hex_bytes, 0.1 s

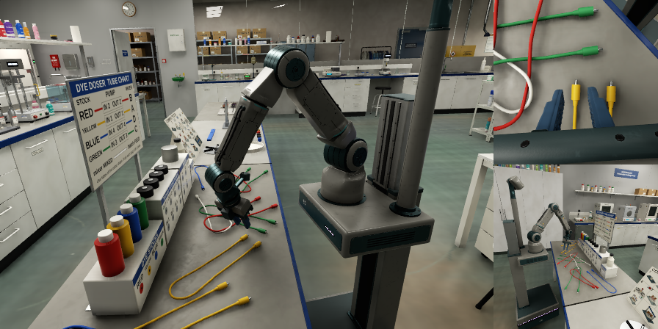R -30 527 843, 26 90 36, 81 0 -58, 30. Base. Camera 599, -1 35 94, 100 3 0

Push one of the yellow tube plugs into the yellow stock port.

7F87FA8207E2806826B9E800800800
